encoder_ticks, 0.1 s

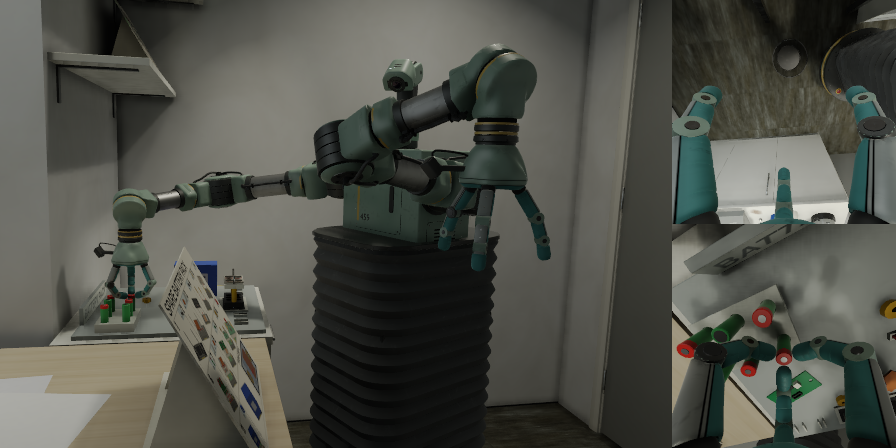R joints 75 55 -81 71 -129 102 -28, 543 -457 70, 0 0 -100, -98 -21 0, 22, tips 0 -19 132, 17 9 132, -17 10 132. L joints 99 1 65 106 17 143 101, 330 500 334, 0 0 -100, 0 -100 0, 142, tips 0 82 147, 71 -41 147, -71 -41 147. Torso joints 320. Base. Camera 971 996 470, -59 -79 -13, -80 60 3
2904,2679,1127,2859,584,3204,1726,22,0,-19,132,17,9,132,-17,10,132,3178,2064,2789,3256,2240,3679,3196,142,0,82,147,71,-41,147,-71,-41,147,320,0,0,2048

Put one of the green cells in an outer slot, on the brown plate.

2896,2678,1130,2857,585,3194,1729,15,0,-14,132,13,8,132,-13,8,132,3178,2064,2789,3257,2240,3678,3195,142,0,82,147,71,-41,147,-71,-41,147,320,0,0,2048
